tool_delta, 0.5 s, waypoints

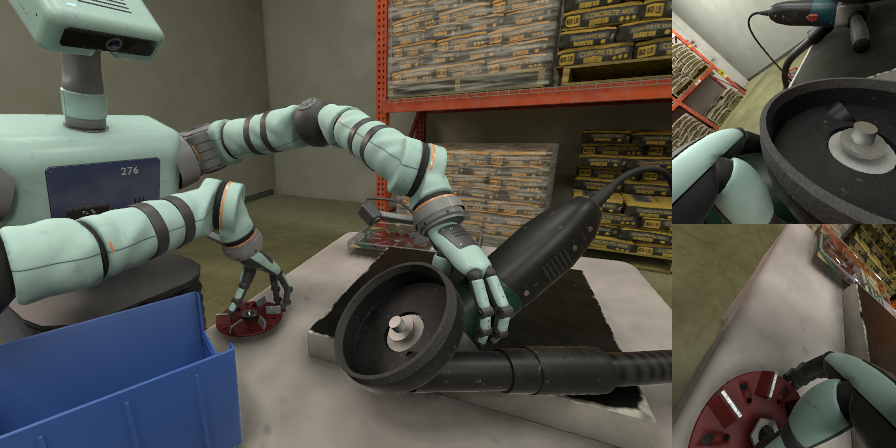R -149 306 553, -20 97 -17, 74 26 63, 81, tips 13 -9 103, 18 88 105, 4 88 105. L 140 225 357, 1 99 -11, -46 10 88, 56, tips -1 -6 103, 21 -73 105, 6 -76 106. Camera 1066, -1 27 96, 100 3 0

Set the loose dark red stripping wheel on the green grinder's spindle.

R498489505493501500500t499499500i500500500m500500500 L500500494500500500485t512454487i497528495m499517498
